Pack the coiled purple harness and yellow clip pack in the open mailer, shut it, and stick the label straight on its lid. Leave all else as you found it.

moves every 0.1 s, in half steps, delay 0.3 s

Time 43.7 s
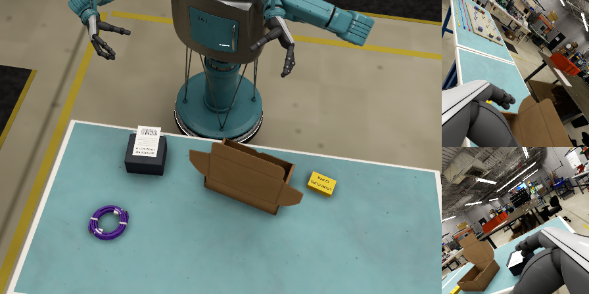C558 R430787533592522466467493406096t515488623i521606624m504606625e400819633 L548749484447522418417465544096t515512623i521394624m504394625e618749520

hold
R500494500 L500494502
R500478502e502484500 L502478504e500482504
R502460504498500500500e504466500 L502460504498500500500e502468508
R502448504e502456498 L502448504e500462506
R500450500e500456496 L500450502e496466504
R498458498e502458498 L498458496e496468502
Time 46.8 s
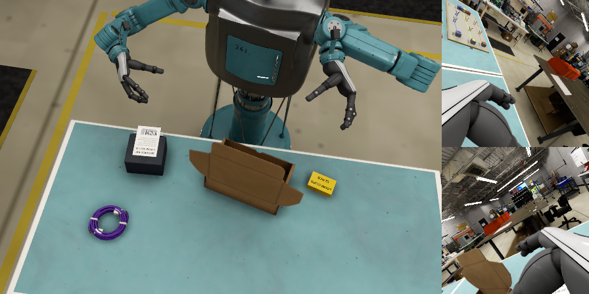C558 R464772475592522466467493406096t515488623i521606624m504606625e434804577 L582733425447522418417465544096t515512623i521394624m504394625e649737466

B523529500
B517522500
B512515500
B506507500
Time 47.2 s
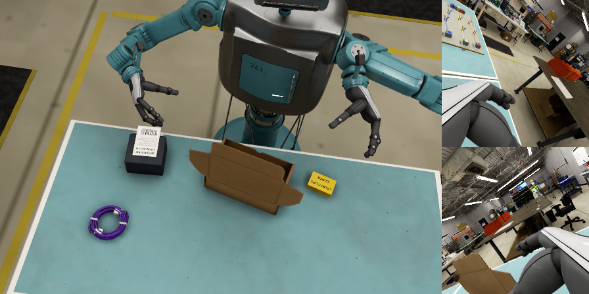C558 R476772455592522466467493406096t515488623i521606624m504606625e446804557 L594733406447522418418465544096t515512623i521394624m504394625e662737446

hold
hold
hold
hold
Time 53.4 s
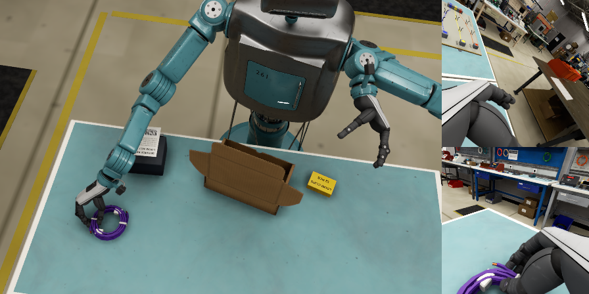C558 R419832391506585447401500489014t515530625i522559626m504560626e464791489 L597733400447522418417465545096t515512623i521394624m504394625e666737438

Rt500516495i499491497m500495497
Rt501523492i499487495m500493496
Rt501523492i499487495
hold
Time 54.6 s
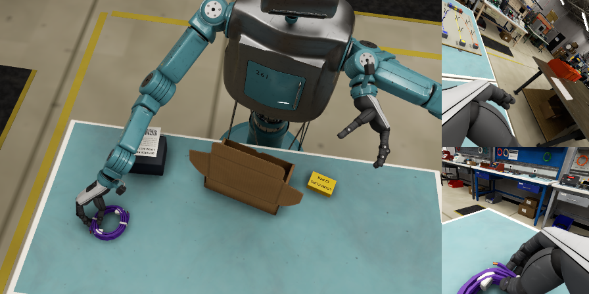C558 R419832391506585447401500489011t516531625i521557625m504557625e464792489 L597733400447522418417465545096t515512623i521394624m504394625e666737438

R544446534500498498500e472516546
R558446546500496498500t500514496i500492497
R564444550500496498500t500517495i499491497m501495498
R566442552500496496500t501519495i499490497m501494498
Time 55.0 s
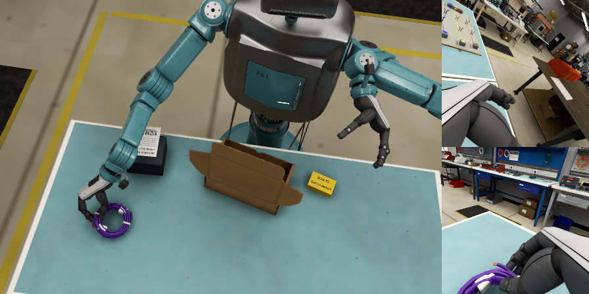C558 R423826394506585448401500488012t516530625i521558626m504557626e462794494 L597733400447522418417465545096t515512623i521394624m504394625e666737438

R564440552t501521493i499489496
R562442554500496498500t502522493i499488496m500492497
R562446556t502523492i499487495e484498526
R560452562500498498500
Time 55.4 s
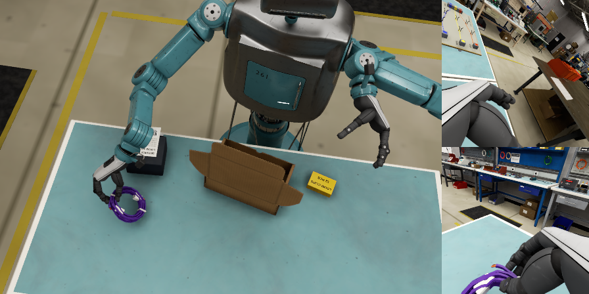C558 R435814404508585447401501486012t515530625i521557625m504558626e456797503 L597733400447522418418465545096t515512623i521394624m504394625e666737438

R560458568500496498500
R560464570
R561472572502496498500
R565478572502496498500
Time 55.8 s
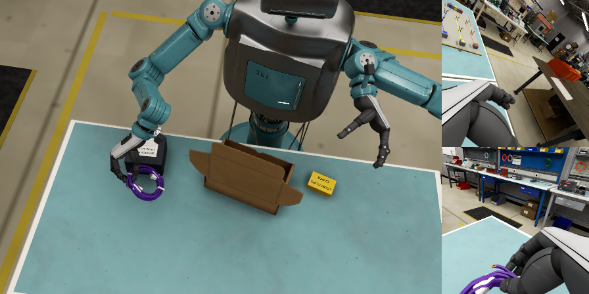C558 R448803417510584447401501484011t515531625i521557626m503557626e453798509 L597733400447522418417465545096t515512623i521394624m504394625e666737438

R568482570502494500500e492496516
R574484565502492500500e460448518
R578486557502492500500e440404512
R580494543502494500500e448390492
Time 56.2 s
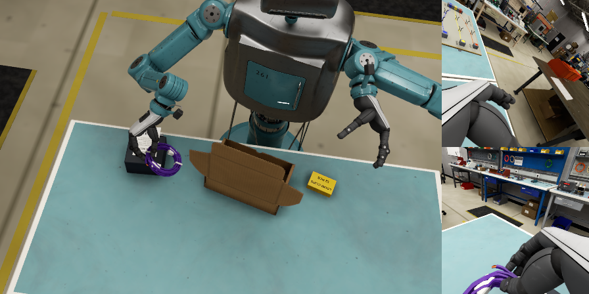C558 R461797432511584447402501481011t515531625i521557626m503557626e452800514 L597733400447522418417465545096t515512623i521394624m504394625e666737438

R582502523502494498500e472396464
R586506499502492498500e496410436
R588508481502492498500e519424416
R590506469502492498500e541438406
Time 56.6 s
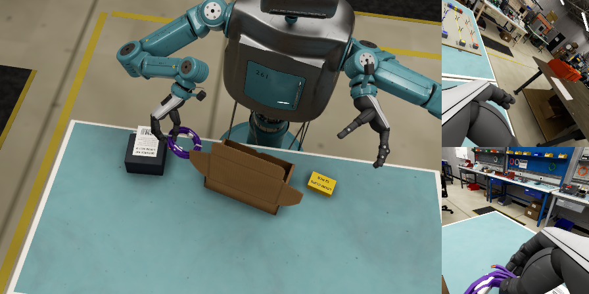C558 R477794445513584448403500476011t515531625i521557626m503557626e443785515 L597733400447522418417465544096t515512623i521394624m504394625e666737438

R592504463500492500500e553450406
R592502459500492500500e563460412
R590500457500492498500e567472422
R588502457500494498500e568484430
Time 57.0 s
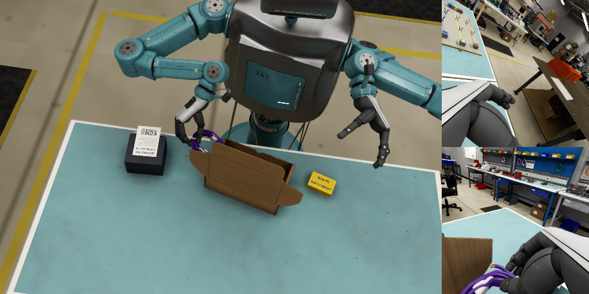C558 R496796442516585449404500471011t515531625i521557626m503557626e447768499 L597733400447522418417465544096t515512623i521394624m504394625e666737438

R588504455500494500500e572496437
R588508455500494500500e574504445
R586512457500494498500e576506453
R580514463500494498500e568506462
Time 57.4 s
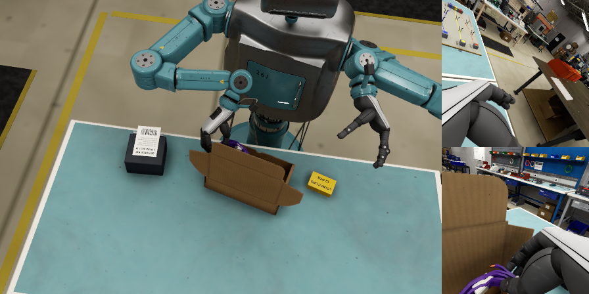C558 R516797434518585450406500466011t515531625i521557626m503557626e461762481 L597733400447522418417465544096t515512623i521394624m504394625e666737438

R568512468500494500500
R548508478
R530504486498498498500
R512502494498498498500
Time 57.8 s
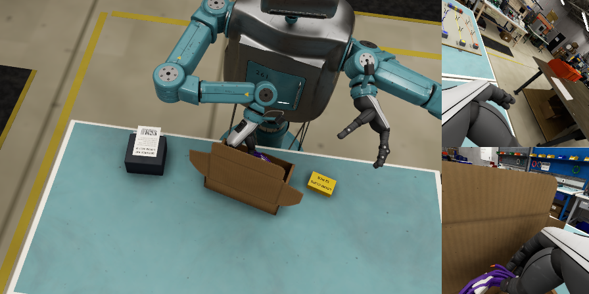C558 R534799425520585451407500462011t515531625i521557626m503557626e478763471 L597733400447522418417465544096t515512623i521394624m504394625e666737438

R502500498
hold
hold
hold
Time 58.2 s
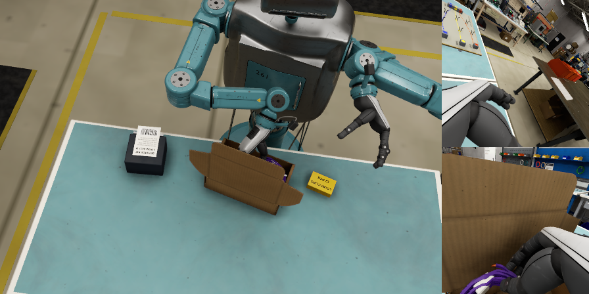C558 R542801421521585451408500460011t515531625i521557626m503557626e485764468 L597733400447522418417465544096t515512623i521394624m504394625e666737438

hold
hold
hold
hold
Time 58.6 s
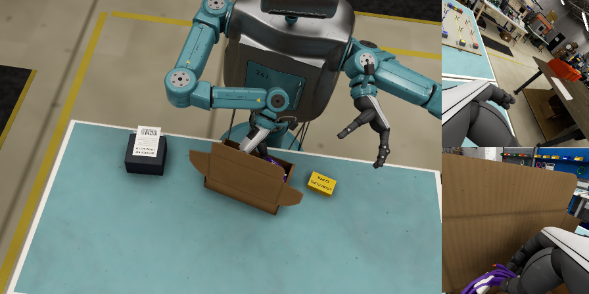C558 R542801421521585451408500460011t515531625i521557626m503557626e485764468 L597733400447522418417465545096t515512623i521394624m504394625e666737438

hold
hold
R500512500
R500528500
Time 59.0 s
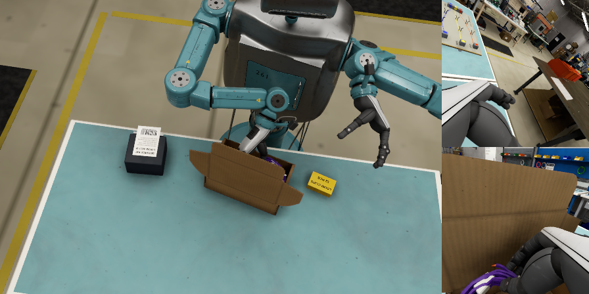C558 R541801421521585451408500460011t515531625i521557626m503557626e485764468 L597733400447522418417465544096t515512623i521394624m504394625e666737438

R500550500
R500568500e500532504
R498576502e500532504
R498572500e500534506
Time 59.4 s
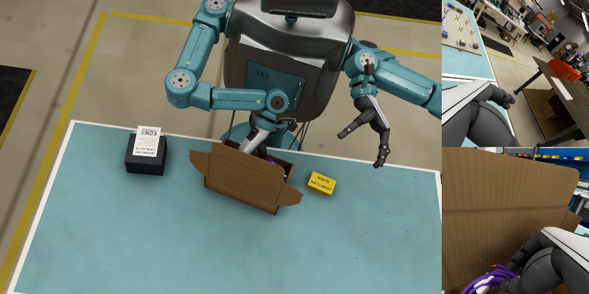C558 R541803421521585451408500460011t515531625i521557626m503557626e485766469 L597733400447522418417465544096t515512623i521394624m504394625e666737438

R494560498e498530508
R492550498e498524508
R492546498e494522508
R492540498e498520506
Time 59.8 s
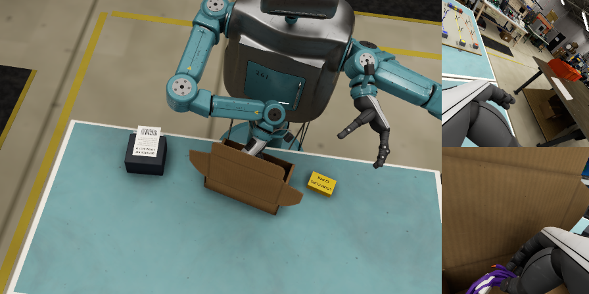C558 R541818421521585451408500460011t515531625i521557626m503558626e485773470 L597733400447522418417465544096t515512623i521394624m504394625e666737438

R494530498e498514504
R496518498t502522493
R498510500t501515495i500493497m501497497
Rt501502498i500505499m501506499
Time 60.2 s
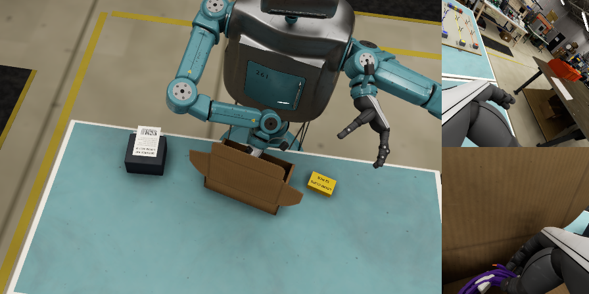C558 R540829421521585451408500460011t515531625i521557626m503557626e484778471 L597733400447522418417465544096t515512623i521394624m504394625e666737438

Rt500493499i501512499m501512499
Rt500491500i500512500m500512500
Rt500491500i500510500
Rt500496500i500504500m500503500
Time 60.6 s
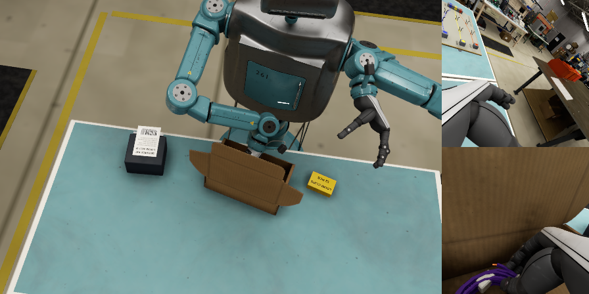C558 R539831420521585451408500460013t515531625i521559626m504559625e484779471 L597733400447522418417465544096t515512623i521394624m504394625e666737438

Rt500499500
Ri500499500
hold
hold
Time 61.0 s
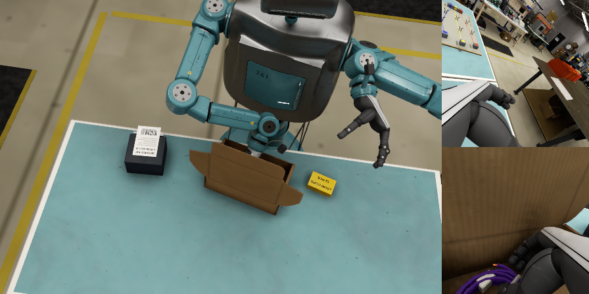C558 R539831420521585451408500460033t515523624i521571625m504571625e484779471 L597733400447522418417465544096t515512623i521394624m504394625e666737438

R500496500e500510506 L500496500
R502484500e500532522 L502484502e500488502
R500468500e504542538 L502470504e500476504
R500456502e510534544 L500456504e500466506
R500448500e516524544 L500446502498500500500e496460504
R500450500e518512540 L500448500e496462504
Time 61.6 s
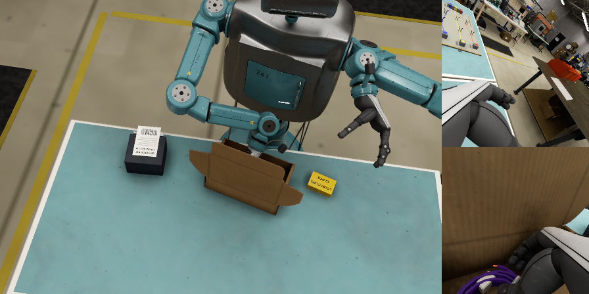C558 R539830420521585452408500460032t515523624i521570625m504570625e484782473 L597732400447522418417465544096t515512623i521394624m504394625e666736438

R500454500e518502536 L500452500e496464504
R500458500e518496532 L500458500e498466504
R500460500e520492530 L500460500e498468504
R500462500e520490530 L500462500e498468504
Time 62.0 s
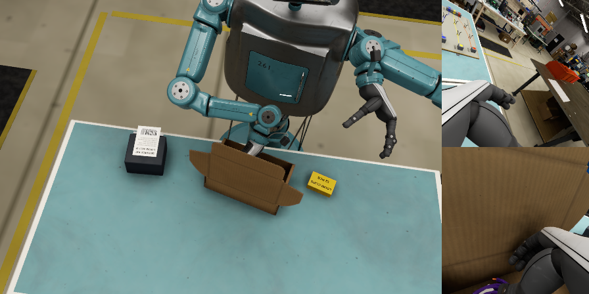C558 R539819420521585452408500460032t515523624i521570625m504570625e487787482 L597721401447522418417466545096t515512623i521394624m504394625e665728439

R500462500e524490530 L500462500e498466504
R502460500e528492532 L498460498e498466504
R502460500e536496536 L498460498e496466502
R500466500e540500540 L500466498502500500500e498468504
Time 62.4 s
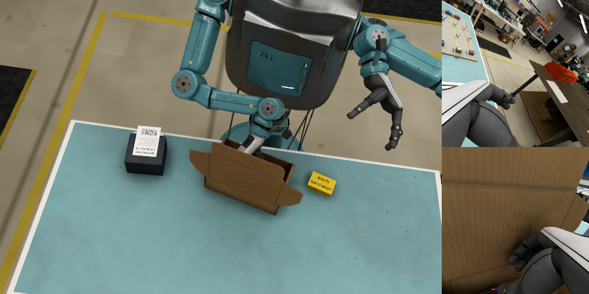C558 R539810420521585452408500460032t515523624i521570625m504570625e491785489 L597712401447522418417466545096t515512623i521394624m504394625e665721440

R500478500e544504542 L500478498e502474504
R500492500e540514536
Re524514520 L500500498
hold
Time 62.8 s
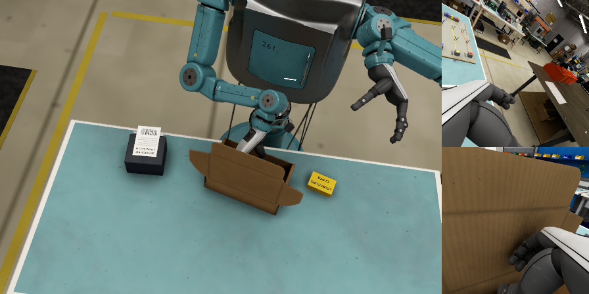C558 R539802420521585452408500460032t515523624i521570625m504570625e498784496 L597704401447522418417465545096t515512623i521394624m504394625e665714441

hold
hold
R496500508500498500500t500503500i500498500m500497500 L500506498504500504500t500497501i500503501m500503500
R490500518498496498500i500499500m500499500 L500518494510502508500t500492501i500508501m500509500
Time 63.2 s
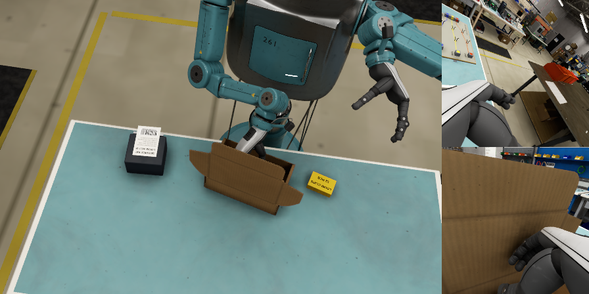C558 R539801420521585451408500460032t515523624i521570625m504570625e503786502 L597703400447523418417465544096t515512623i521394624m504394625e665712441

R478498532494492494500t501509498i500495499m500497499 L500538490520502514500t500497501i500502501m500501500e516510508
R462494544490486492500t500501500i500501500m499500500 L500556488530502522500t500486503i500508502m500505500
R440494554488478488500t500506499i500497500m500498500 L498574486542502532500t500496500i500504500m500503500
R422492557484474484500t499497501i500501501m500499501e383506601 L498588486550502538500i500502500
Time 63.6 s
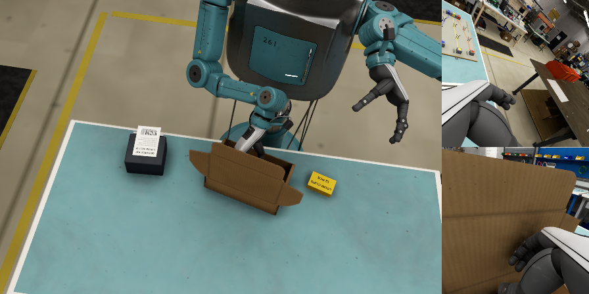C558 R538801422522584451409501459029t515525624i521569625m504569625e501787503 L597705400446524419419461544096t515509624i521398625m504397625e665713441

R410490557480468480500t500502500i500499500m500499500e365484623 L498592492554500544500m500504500
R402488555478466478500t500497501e361454639 L498590498556496546500i500494498
R398486555478464478500e367422643 L498586504558494548500i500495498
R400484549476464478500e383396633 L496582508556490548500
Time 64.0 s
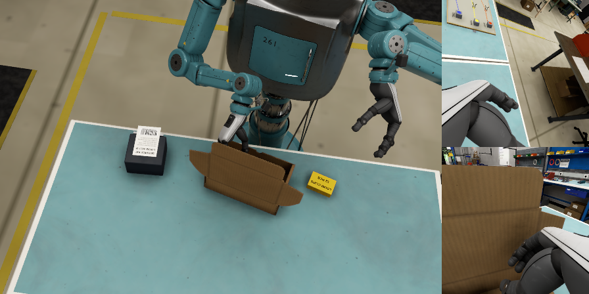C558 R527799432537577448416504446023t515530624i521567625m504567625e483790519 L596720397438532428431434530081t515501625i521407628m504402625e671719444

R404484535478464478500 L496576512556486546500t500493501m500502500
R410486519480468480500t500499500 L496566514554486544500t500483501i500502500m500506500
R432488502484478486500 L496546510540488532500t500501500i500495498m500499500
R458490492490488490500 L498528508524492520500m500498500
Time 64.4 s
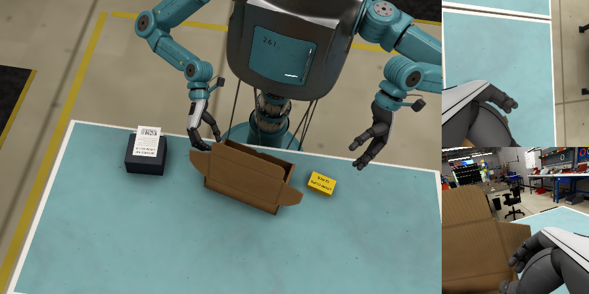C558 R507796444561561450434506425025t515527624i521567625m504567625e455776547 L595739398429535439460409494082t515502625i521405627m504404625e678726450

R476494488494492494500 L498520506518494514500
R478496488496492496500 L498518506516494512500t500504499
R482494486494492494500 L496516506516494512500
R480494486494492494500 L498516506516494512500
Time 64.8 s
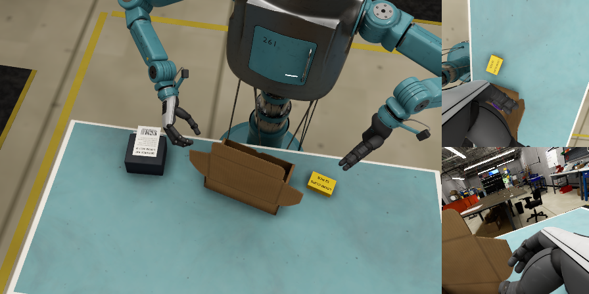C558 R493793445576548456448504415026t515526624i521567625m504567625e444758554 L594750400426534442486408464077t515498625i521406628m504405625e683729455

R476496486496494496500 L498518506518492514500t500493501i500497499m500503500
R470496482496496496500 L496522506522490516500t500501500i501495498m499500500
R472496480496494496500 L494524508526488518500t500501500i501496498m500499500
R476496478496494498500 L496524510526488520500m500499500
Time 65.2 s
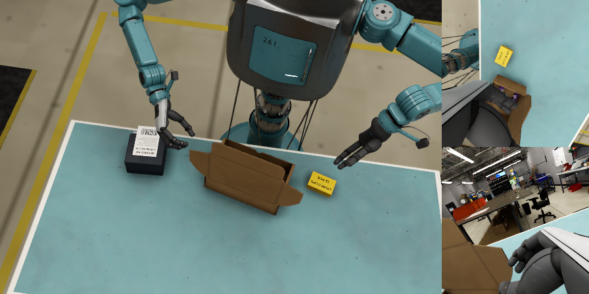C558 R489792443580543459454502411026t515526624i521567625m504567625e441750549 L594753402425534443496412453082t515501624i521405627m504405625e684730456

R480498478498494498500 L496526510528486522500i500496498
R482498480498494496500 L494534514538478528500i500496498
R486496482498494498500 L490542516550472534500i500496498
R492498490 L490546514556468536500t500495501i500494499m500502500
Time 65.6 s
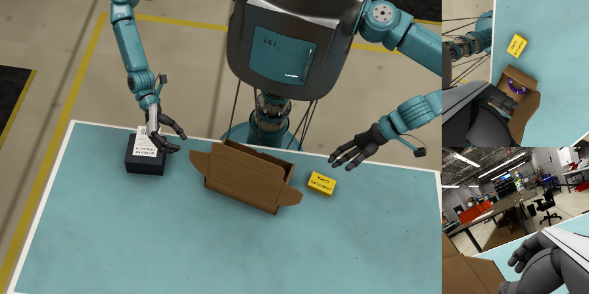C558 R483791438583540461457500410026t515526624i521567625m504567625e438739540 L593758403425533442512422439081t515501625i521405627m504405625e685731458

L490544514556466536500t500487501i500499500m500504500
L492542514554462534500t501481501i500505501m500506500
L494540512554460530500t500485500
L494542510556460528500t500511499i500497498m500496500
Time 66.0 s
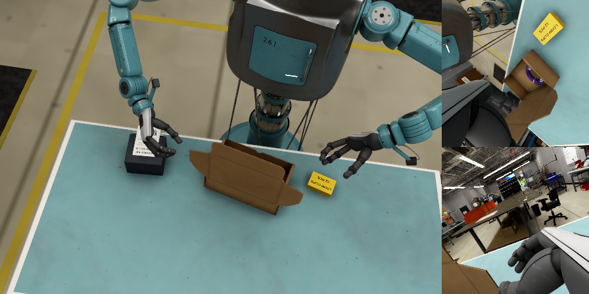C558 R480790435585538463461500408026t515526624i521567625m504567625e439736534 L591766406429536440542452423081t515501625i521404627m504405625e687733461

L496544508556460526500i500495498
L498542506556458524500
L498542506556458524500t500505499m500499500
L500544506556456522500t500502499i500502499
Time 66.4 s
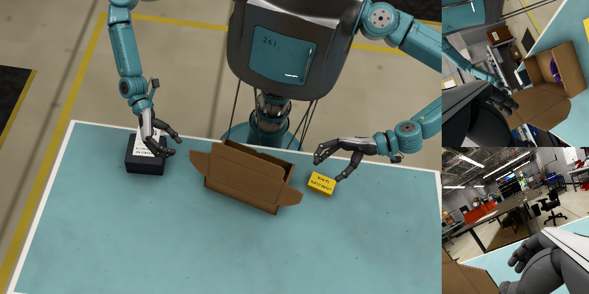C558 R480790435585538463460500408026t515526624i521567625m504567625e439736534 L590776408438545436570497429062t516486626i521408628m504410625e689734464

L502544506556456518500
L506544506556456516500t500501500
L508546506556458514500
L510548506556458512500m500499500
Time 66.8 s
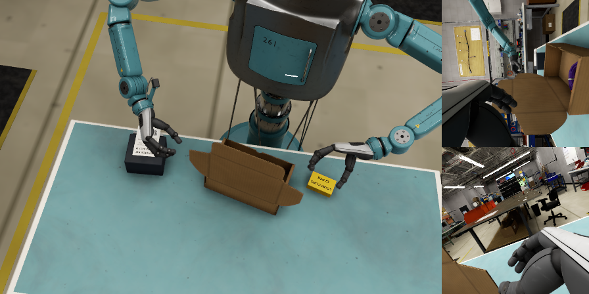C558 R480790435585538463460500408026t515526624i521567625m504567625e439736534 L590786409448560440585535461081t515501624i521403626m504405625e689738465

L512548508556456510500
L516550512556456508500e502556536
L518550516558456506500
L520552520560456506500
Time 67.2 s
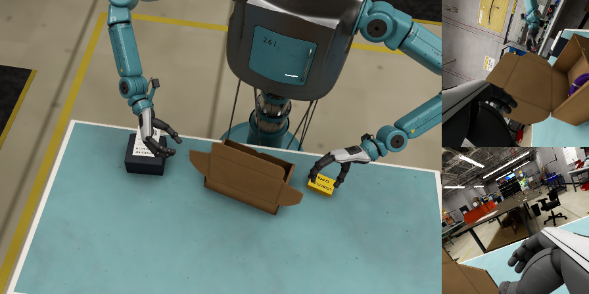C558 R480790435585538463460500408026t515526624i521567625m504567625e439736534 L592796411458578453586551507082t515502624i521405625m504405625e690744468

L520550524560456504500
L520548530560458504500
L518546534558462502500
L516540532552468502500
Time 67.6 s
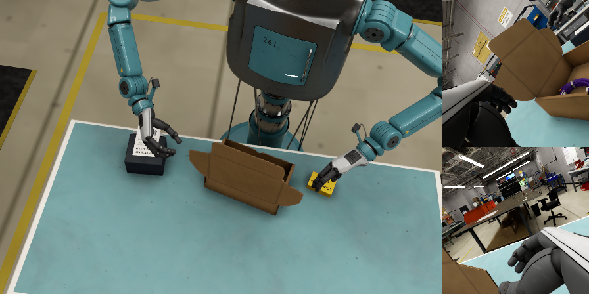C558 R480790435585538463460500408026t515526624i521567625m504567625e439736534 L596808416464591478573542554082t515502624i521405625m504404625e690754475

L514530528542474500500
L510520522530482500500
L506512514518490500500
L502506506508496500500
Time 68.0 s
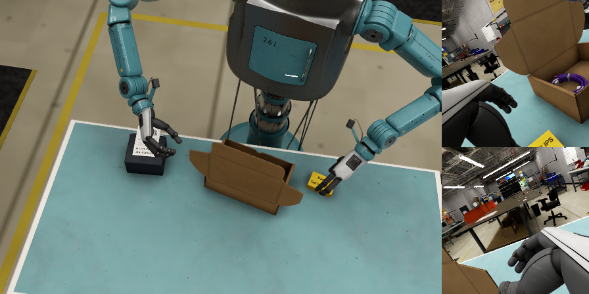C558 R480790435585538463460500408026t515526624i521567625m504567625e439736534 L599817424463593507552514584082t515502624i521405625m504404625e689759479

L500502502
hold
hold
L500510500500500498500
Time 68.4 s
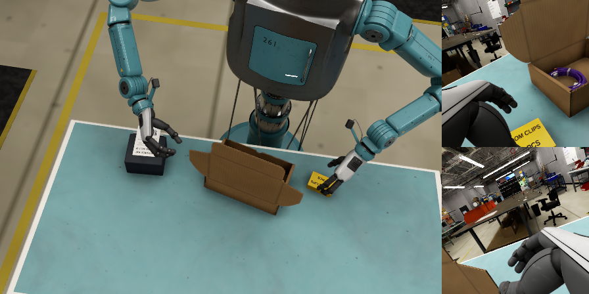C558 R480790435585538463460500408026t515526624i521567625m504567625e439736534 L601820427462591518543500590082t515502624i521405625m504404625e689760480

L500522500
L498532500498500496500
L498538500496500496500
L500538502498500496500
L500532500
